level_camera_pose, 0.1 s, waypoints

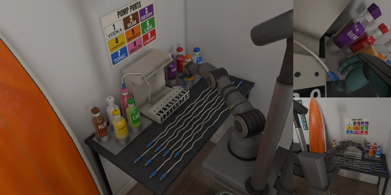R 147 995 1377, 4 100 1, -12 0 99, 24, tips 13 21 104, 20 58 106, 5 57 105. Base. Camera 1072, -7 62 78, 99 11 0
R537749594504600501488500599024t500500500i500500500m500500500 B500500500

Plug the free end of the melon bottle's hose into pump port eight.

R537751594504600501487500599024i501500500m500501500
